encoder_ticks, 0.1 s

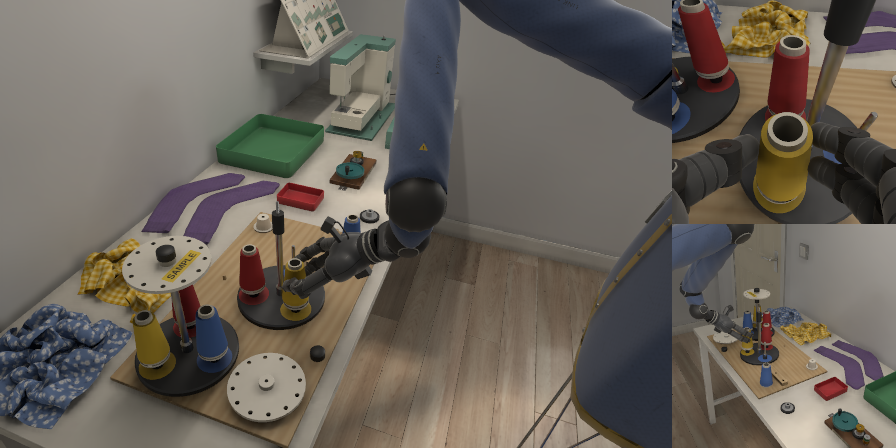R joints 112 -6 -125 125 -71 -48 -60, 672 146 873, 75 18 -63, 24 -97 1, 39, tips 0 -32 177, 15 29 178, -15 31 178. Torso joints 626. Base. Camera 223 684 1503, 45 -67 -58, -81 -58 4
3320,1983,621,3469,1244,1499,1361,39,0,-32,177,15,29,178,-15,31,178,626,0,0,2048

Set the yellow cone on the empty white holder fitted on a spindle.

3320,1983,622,3469,1245,1500,1360,46,0,-36,177,15,34,178,-15,35,179,626,0,0,2048
